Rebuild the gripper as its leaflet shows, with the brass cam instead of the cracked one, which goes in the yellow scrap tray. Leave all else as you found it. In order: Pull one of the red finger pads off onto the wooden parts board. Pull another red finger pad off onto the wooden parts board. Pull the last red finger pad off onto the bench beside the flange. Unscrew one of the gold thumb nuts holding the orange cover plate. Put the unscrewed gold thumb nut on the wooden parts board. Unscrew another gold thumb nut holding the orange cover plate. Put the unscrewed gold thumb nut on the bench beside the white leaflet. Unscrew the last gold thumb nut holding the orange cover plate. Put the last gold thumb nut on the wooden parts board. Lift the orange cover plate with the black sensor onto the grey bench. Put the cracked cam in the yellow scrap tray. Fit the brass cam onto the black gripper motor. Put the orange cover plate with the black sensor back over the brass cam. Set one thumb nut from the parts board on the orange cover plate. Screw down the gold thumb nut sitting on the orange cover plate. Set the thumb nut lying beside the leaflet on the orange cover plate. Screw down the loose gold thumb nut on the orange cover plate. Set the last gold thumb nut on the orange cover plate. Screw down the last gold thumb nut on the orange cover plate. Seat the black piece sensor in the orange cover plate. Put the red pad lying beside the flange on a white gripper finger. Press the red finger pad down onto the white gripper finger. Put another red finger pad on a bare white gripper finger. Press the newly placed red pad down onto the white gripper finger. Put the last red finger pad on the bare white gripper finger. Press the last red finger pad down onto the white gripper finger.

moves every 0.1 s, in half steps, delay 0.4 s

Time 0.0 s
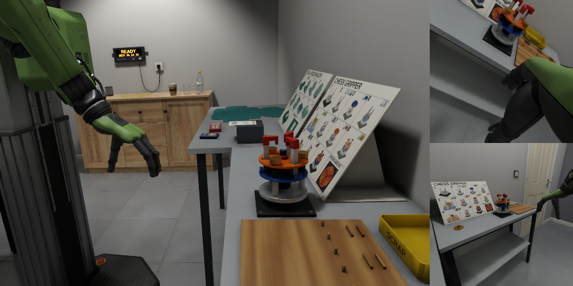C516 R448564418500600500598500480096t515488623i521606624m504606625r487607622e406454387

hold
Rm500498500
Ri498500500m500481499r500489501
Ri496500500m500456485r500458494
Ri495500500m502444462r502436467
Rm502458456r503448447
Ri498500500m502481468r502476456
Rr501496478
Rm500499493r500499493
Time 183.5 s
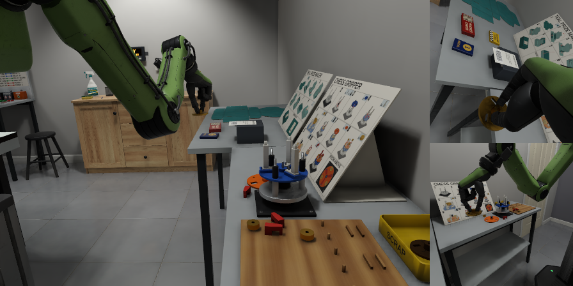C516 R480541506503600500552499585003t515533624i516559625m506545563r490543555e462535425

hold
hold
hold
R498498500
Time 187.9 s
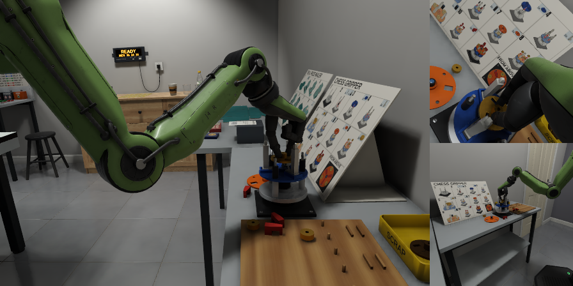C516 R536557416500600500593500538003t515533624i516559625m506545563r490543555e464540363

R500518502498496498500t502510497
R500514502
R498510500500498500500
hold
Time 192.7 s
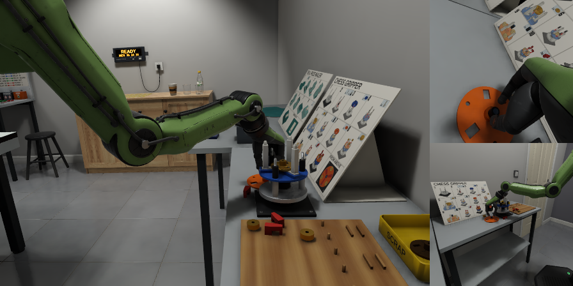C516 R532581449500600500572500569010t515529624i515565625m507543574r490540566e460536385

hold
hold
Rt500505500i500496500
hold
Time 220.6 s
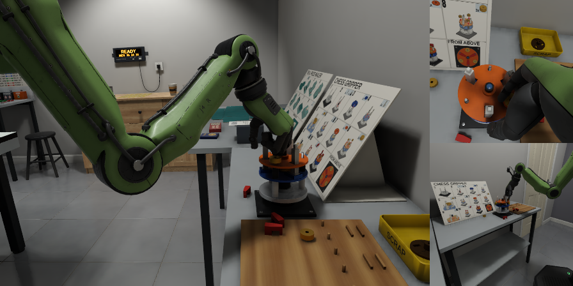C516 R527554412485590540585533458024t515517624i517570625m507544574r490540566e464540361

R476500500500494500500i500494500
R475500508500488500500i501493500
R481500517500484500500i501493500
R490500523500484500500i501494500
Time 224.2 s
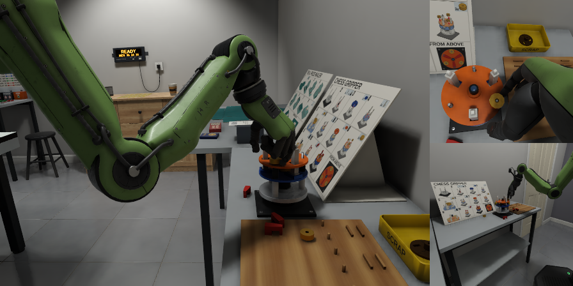C516 R526554406488590541581533451031t515517624i515583626m507544574r490540566e463541357

R500498528500486500500i502494500
R512498531500488500500
R524500532i503497500
R531504520500500500500
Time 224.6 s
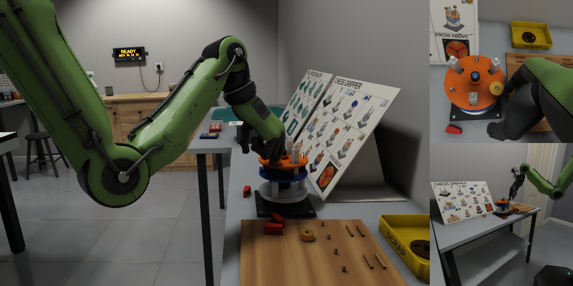C516 R521554407485590540584533457030t515517624i514580625m507544574r490540566e459543357

R530504506502506500500i501507501
R527504492502512500500i500509501
R521502488500512500500i499512501
R513502489i498513501
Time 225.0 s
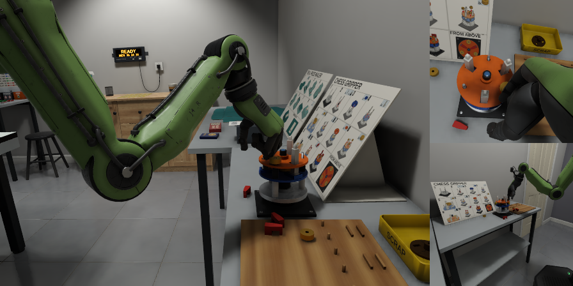C516 R521554411482591539587533463024t515517624i516569625m507544574r490540566e460542361

Ri498514501
R500504494i497510501
R498502496500502500500i497505500
Ri498500500
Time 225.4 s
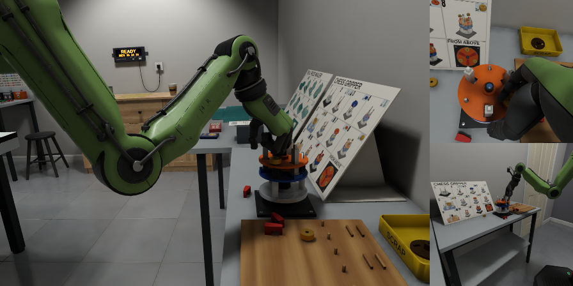C516 R527554412485590540585533458024t515517624i518569624m507544574r490540566e464540361

Ri499498500
R500500502i499497500
Ri500496500
Ri500495500
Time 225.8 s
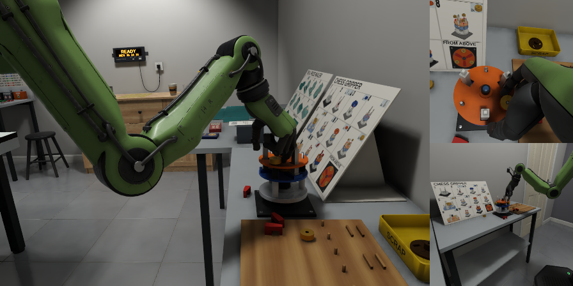C516 R527554410486590540584533457031t515517624i515582626m507544574r490540566e464540361

Ri500494500
Ri500493500
hold
Ri501492499
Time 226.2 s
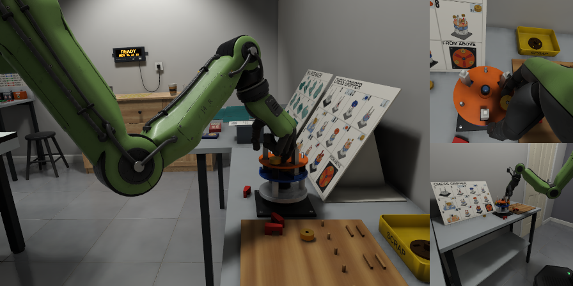C516 R528554410486590540584533457030t515517624i514581626m507544574r490540566e464540361

Ri501492499
R498500494500504500500i501491499
R499500484500510500500i501491499
R494500479500512502500i501491499
R484498477500510502500
R475498480
R469500488500498500500i499491499
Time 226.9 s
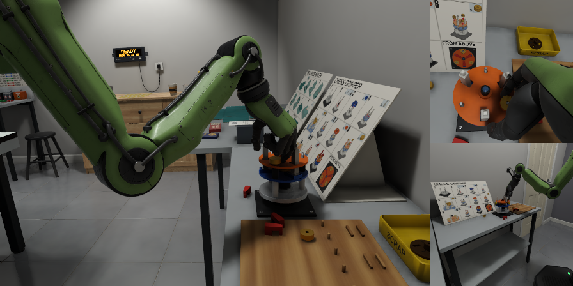C516 R528554410486590541584533456029t515517624i515579625m507544574r490540566e464540360

R468500502500492500500i500490499
R471500514500486500500i500490499
R482498523500484500500
R494500526500484500500i500498500
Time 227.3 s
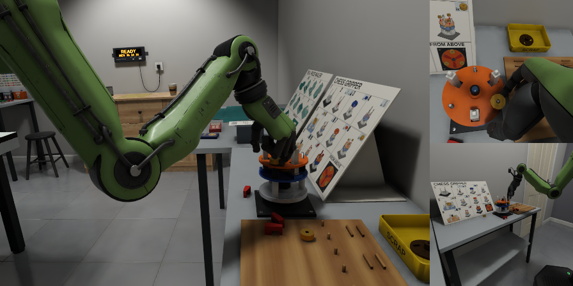C516 R525554406488590541581533451029t515517624i515578625m507544574r490540566e462542356

R504500524500488500500i500505501
R512500523500492500500i500508501
R521500518i500510501
R527502510500502500500i500511501
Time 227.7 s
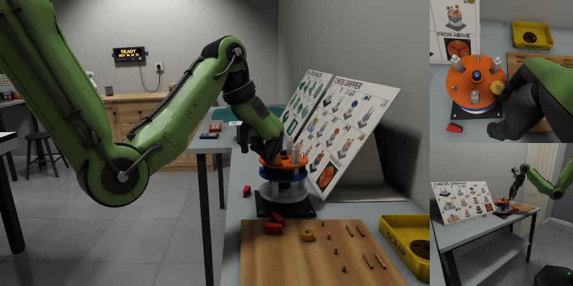C516 R520554408484590540585533459024t515517624i515569624m507544574r490540566e459543358

R530504500500508500500i500513501
R527506488500514500500i499513501
R520504477500516500500i499515501
R510504471498518502500i498518501
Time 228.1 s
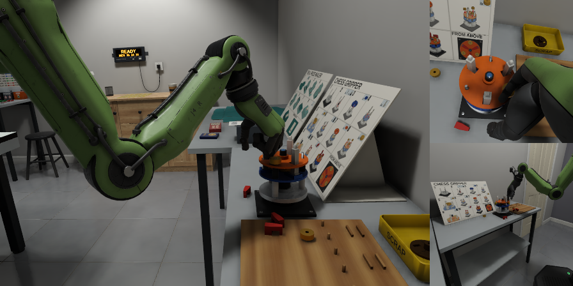C516 R522554412482590539587533463023t515517624i515568624m507544574r490540566e461542361

R499506466498516502500i497520501
R489510463498512502500i495522501
R475510462i494521500
R465512459i492520499
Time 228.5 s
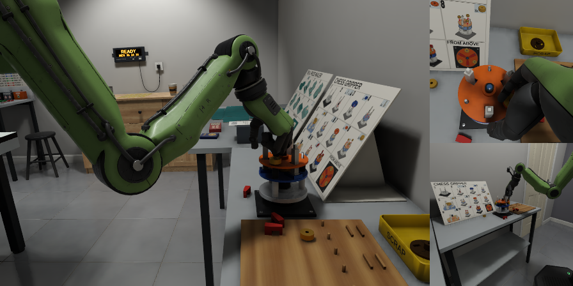C516 R527554412486590541584533457023t515517624i518567624m507544574r490540566e464540361

R467514461i489517499
Ri486511498
R486518469i484505499
Ri493497499
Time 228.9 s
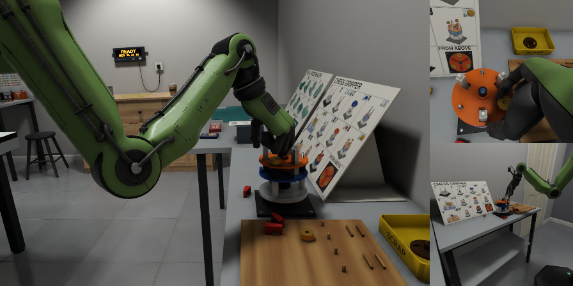C516 R527553410490590543582532453027t515517624i522575626m507544574r490540566e463541358

R502502506i502488501
Ri503487500
hold
Ri502496500
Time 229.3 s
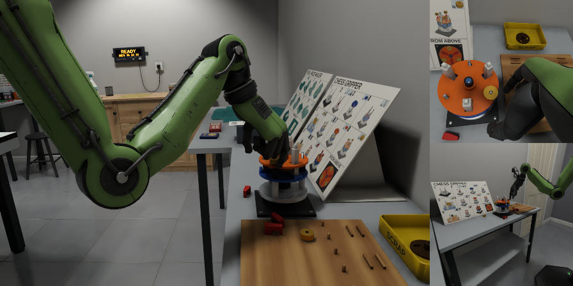C516 R522554403490590542581532451035t515517624i512591625m507544574r490540566e460542354

R502496498500498500500t500502500i501495500
R504484502498494498500t500503500
R504474504496486498500t500503500i500496500
R506482504492478495500t500504500i500496500
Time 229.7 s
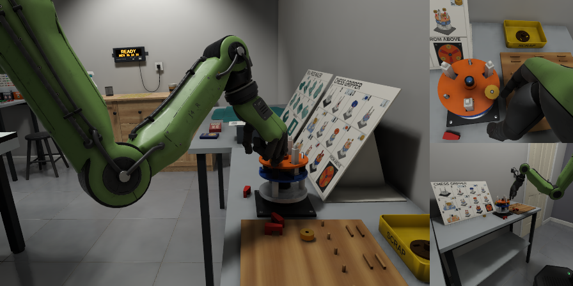C516 R522554405489590541580533450029t515517624i514578625m507544574r490540566e460542355

R506494504490470493500
R508500505491468491500t500501500i500499500
R508500505491468489500t500505499i500495499m500500499r500501499
R508500503491468489500t500499500i500501500m499500501r500500501
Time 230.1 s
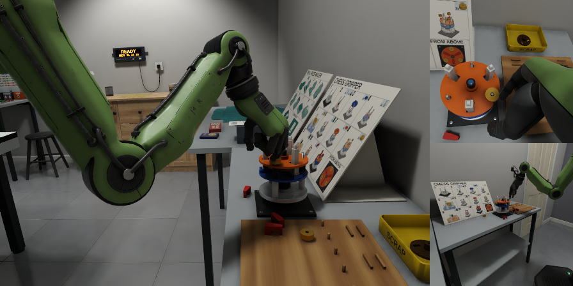C516 R523551405488591539583531454024t515519624i515573625m507544574r490540566e462541356

R506500502489468489500t500503500i500497500m499500500r500501500
R506500504489470491500t500498501i500502501m500500501r500500501
R508500507489470491500t500504500i500496500m500500499r500500499
R508502507489468489500t500499500i500501500m500500501r500500501
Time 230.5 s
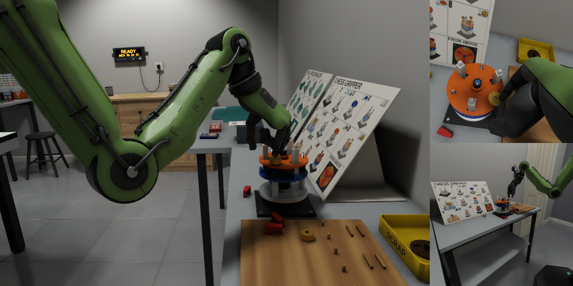C516 R524551405486594530593523472019t515522624i515570625m507544573r490540565e463541356

R508502505489468489500
R506502504489470489500t500499500m500500501r500500501
R506500506489470489500
R506500506489470489500
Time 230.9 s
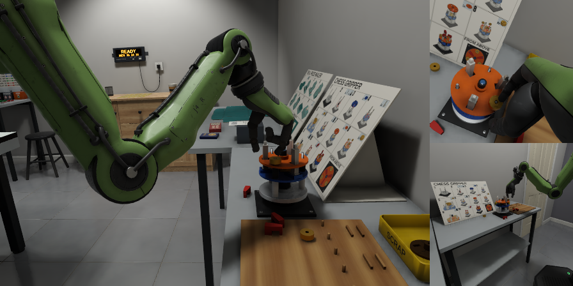C516 R526551406487598517599514495017t515524624i516568625m506544573r490540566e463541356

R506500504487470489500
R506502504487470489500
R504504504487472489500
R504510502491476491500
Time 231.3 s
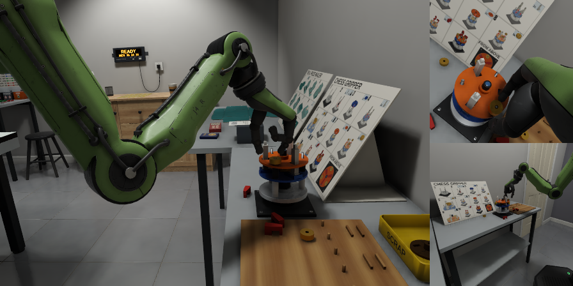C516 R528551406492599507599507514018t515523624i516570625m506544574r490540567e462541356

R504514502492484493500
R502518502496492496500
R500518500
R500516500500500500500
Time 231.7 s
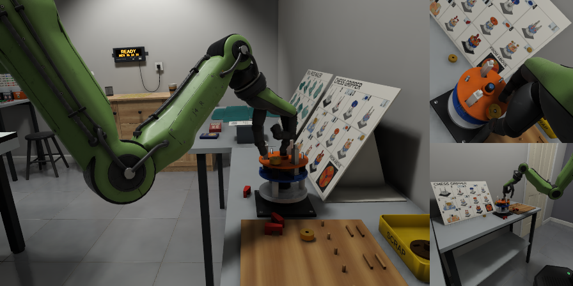C516 R529552407499600497594502535018t515523624i516570625m506544574r490540567e461542357

R500510500500500500500
R500506502
hold
hold
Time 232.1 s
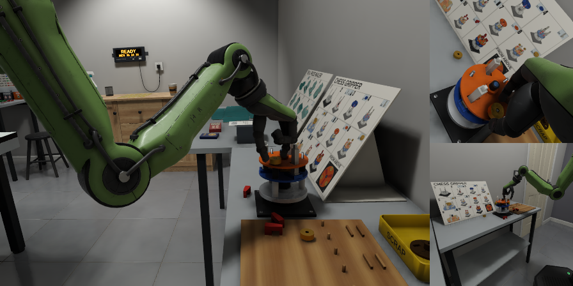C516 R530555407503600493591500542018t515523624i516570625m506544574r490540567e459543356

Rt500501500i500499500
Rt500505500i500496500
hold
Ri500496500
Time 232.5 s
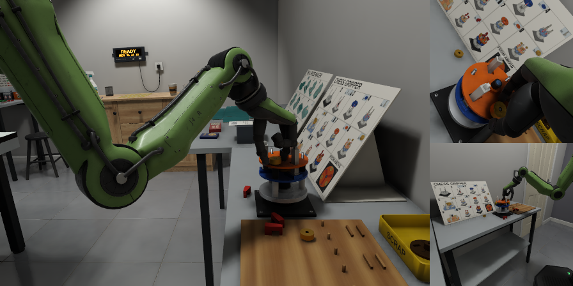C516 R530557407503600493591500542018t515523624i516570625m506544574r490540567e459543356

Rt500503500i500496500
Rt500504500i500496500
Rt500499500i500496500
Rt500503499i500497499r500500499
Rt500507498i500493498m500500497r500500497
Rt501512497i501490497
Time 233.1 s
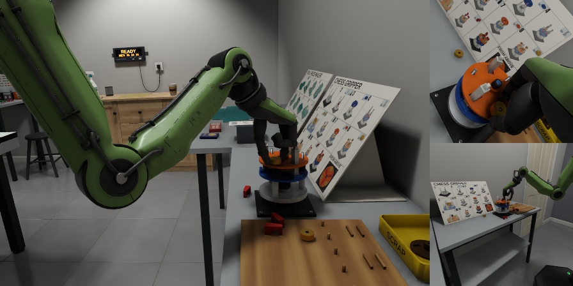C516 R530557407503600493591500542011t515528624i516565625m506544574r490540567e459543356

Rm500500497r500500497
Rt501512497i502489497m500500497r500500497
Rt501511497m500500497r500500497
Rm500500497r500500497
Rm500500497r500500497
Rt501510498i501490498m500500501r500500501
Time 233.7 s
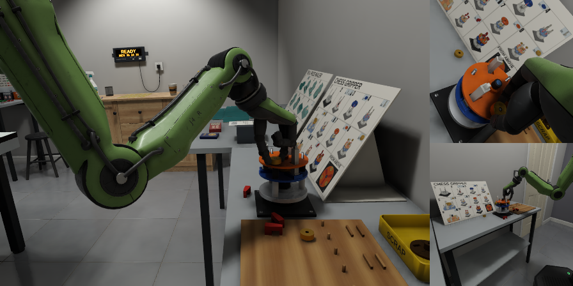C516 R530557407503600493591500542009t515529624i515564625m506544571r490540563e459543356

Rt500502499i500498499m500500503
Rt500495500i500505500m500500504r500500504
Rt498496500i503504500m500500503r500500503
Rt492498500i508502500m500500503r500500503
Rt487503500i513497500r500500502
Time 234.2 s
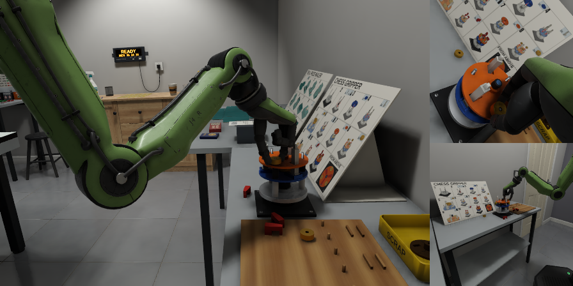C516 R530557407503600493591500542009t515529624i516564625m506544568r490540559e459543356

Rt486507500i513493500m500501502r500500502
Rt491508500i508493500m500501502r500500502
Rt500509500i501492499
Rt506510499i495490498
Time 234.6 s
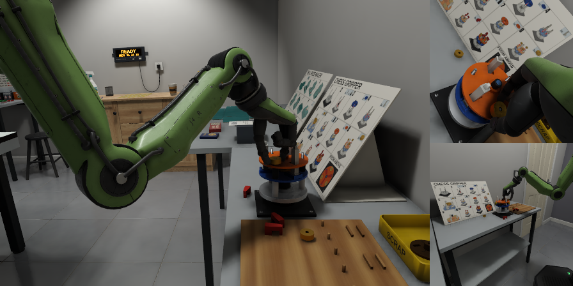C516 R530557407503600493591500542015t513526624i519568626m506544572r490540564e459543356

Rt509510499i494490497m500500501r500500501
Rt509506499i495494498
Rt509505499i495495498
Rt510505499i495495498
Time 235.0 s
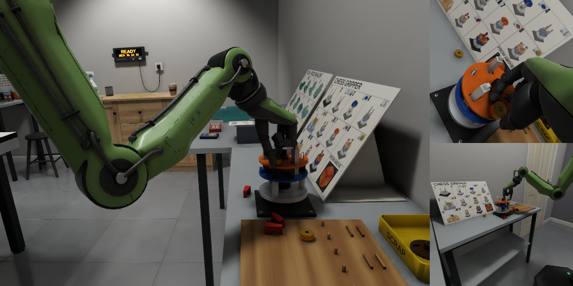C516 R530557407503600493591500542003t500533624i531559625m506545575r490540566e459543356

R500500500t511506499i494495498m500500501
Rt513506498i494496497
Rt514506498i493495497r500500501
Rt515507498i494494497
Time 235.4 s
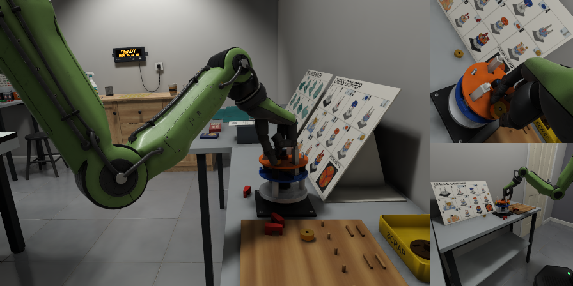C516 R530557407503600494591500542002t502534624i527557625m506545576r490540567e459543356

R500498496t516508499i495493498
Rt516509499
Rt512497501i497502500
Rt510494501i498505500
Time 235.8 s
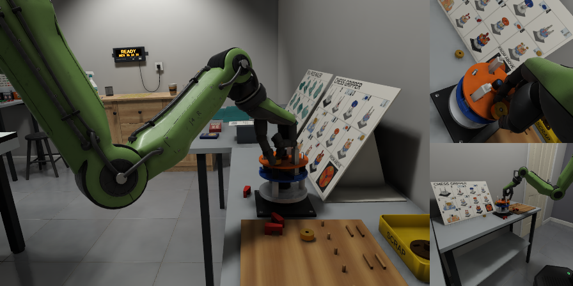C516 R530557407503600494591500542005t502532623i522561625m506544576r490540567e459543356

Rt509494501i500505500
Rt497497500i505502500
Rt489501500i512499500
Rt484506500i514494500
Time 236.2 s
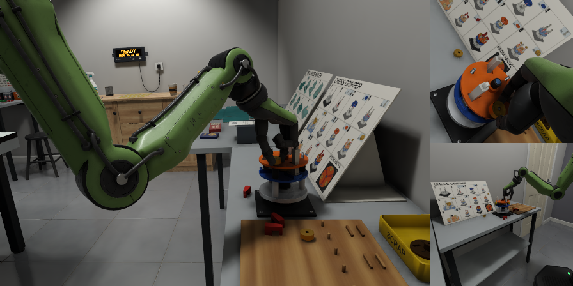C516 R530557406503600493591500542008t507531623i516564626m506545576r490540568e459543356

Rt488508500i512492500
Rt495509499i504492499
Rt504510499i497491498
Rt508510499i494490497
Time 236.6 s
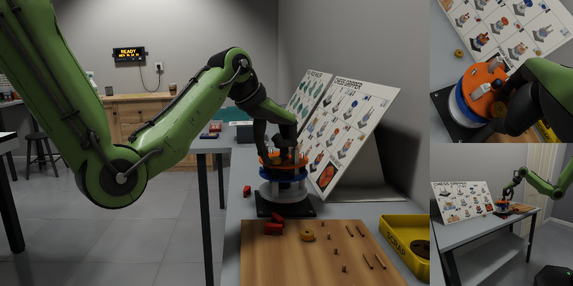C516 R530557407503600493591500542015t511525624i520567626m506545576r490540568e459543356

Rt509506500i495493498
hold
Rt509505499i495494498
Rt510505499i494495498
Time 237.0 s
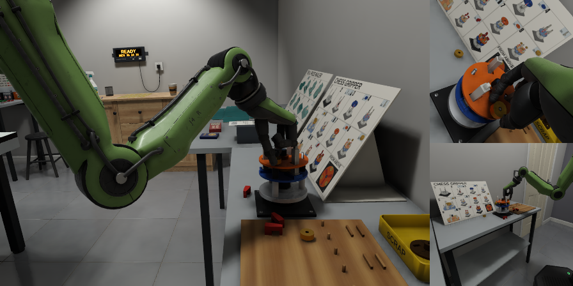C516 R530557407503600493591500542001t500535624i530558625m506545576r490540568e459543356

Rt511505498i493495497
Rt513505498i493495497
Rt515506498i494494497
Ri495493497
Rt513509498i496492498
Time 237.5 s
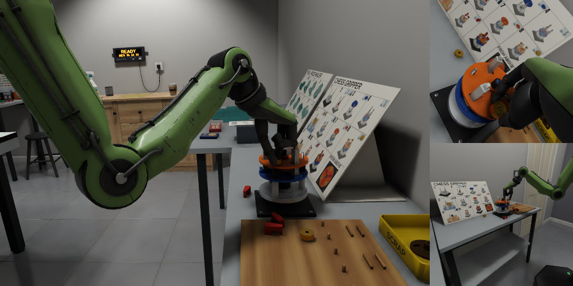C516 R530557407503600493591500542002t502534624i525559625m506545576r490540568e459543356

Rt510508498
Rt508503499i498497499
R500500498t508496500i498503499
Rt508495501i499504500
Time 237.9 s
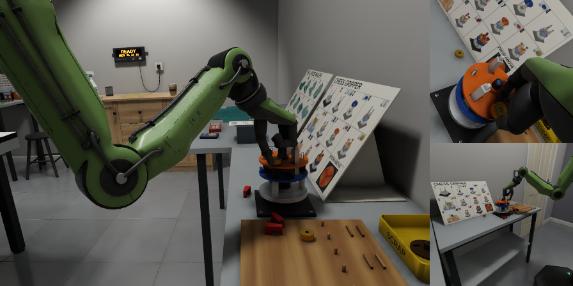C516 R530557407503600493591500542008t508530624i518563625m506545576r490540568e459543356

Rt504497500
hold
Rt499499500i501501500
hold
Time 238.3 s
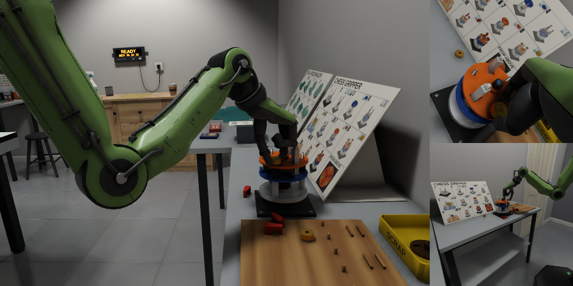C516 R530557407503600493591500542012t512528624i515565625m506545576r490540568e459543356

Ri500501500
Rm500499498r500500499
Rr500500498
Rt499498500i499502500
hold
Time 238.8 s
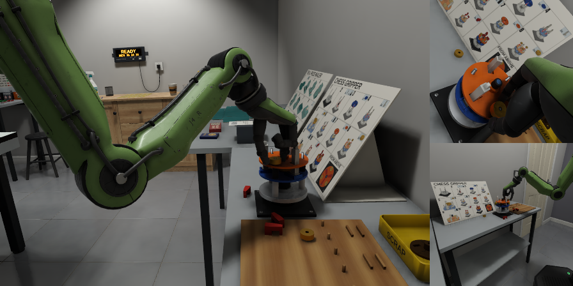C516 R530557407503600493591500542017t516524624i515569626m506544576r490540567e459543356

Ri500502500
R500502500
hold
hold
R500502500
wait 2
R500504500
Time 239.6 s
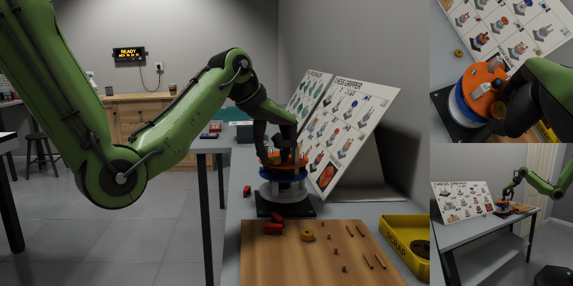C516 R530557407503600493591500542019t515523624i515571626m506544575r490540566e459543355

hold
R500500500m499500499
hold
Ri499500500
hold
Rm501500501
hold
Rt500502500i500497500
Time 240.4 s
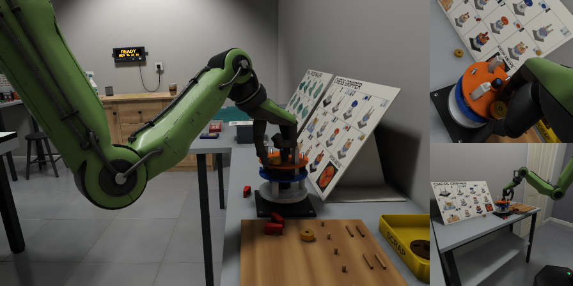C516 R530557407503600493591500542019t515522624i515571625m506544574r490540566e459543355

Rt500504500i500494500
Rt500504500
R498500500t500504500i500494500
Rt500503500i501494500
Rt500503500i500499499
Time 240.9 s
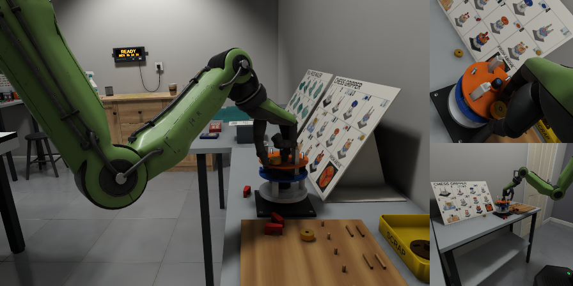C516 R530557407503600493591500542019t515523624i515570626m507543574r490540566e459543355

R500502500t500499500i501496499
R500504500t500504499i501492498m500500499r500500499
Rt501509498i502487497m500500497r500500497
Rt501513497i502484496
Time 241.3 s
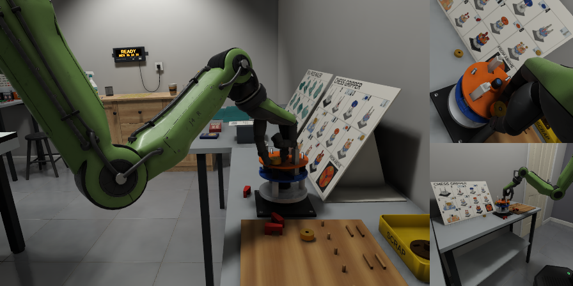C516 R530557407503600493591500542012t515528624i515566626m507544575r490540566e459543355

R498504500t501512497m500500497r500500497
Rm500500497r500500497
Rm500500497
Rm500500497r500500497
R500504500m500500497r500500497
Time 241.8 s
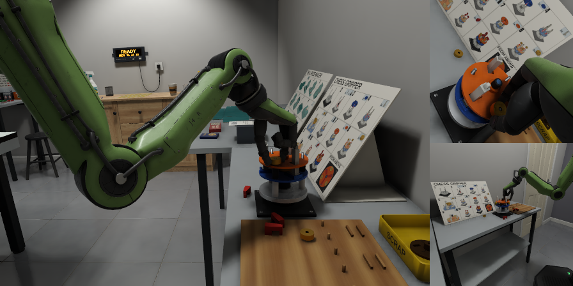C516 R530557407503600494591500542011t515528624i515564626m507544572r490540564e459543355

hold
Rm500500497r500501497
hold
Rm500500497
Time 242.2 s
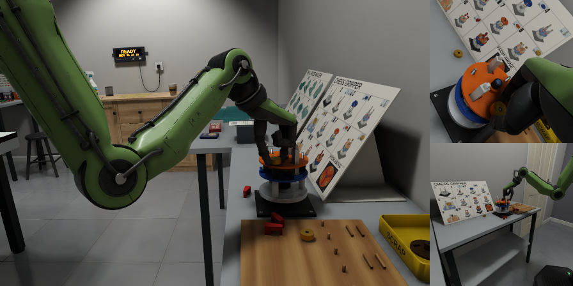C516 R530557407504600494591499542011t515528624i515564626m507544569r490540560e459543355

Rr499501499
hold
Rm499501499r500502499
hold
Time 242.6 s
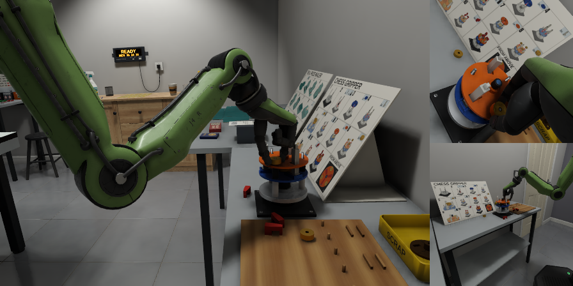C516 R530557407504600494591499542011t515528624i515563626m507544565r490541557e459543355

hold
R500500500500500500500
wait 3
Rt501509498i502490497
Rt500502499i500497499
Rt500499500i500501500
Rt500498500i500502500
Rt500497500i500503500
Rt500496500i500505500m500500501
Rt500496500i500506500m500501504r500498505
Rt500499500i500506499m500500505r500499505
Rm500500506r500499505
Ri500501500m500500505r500499505
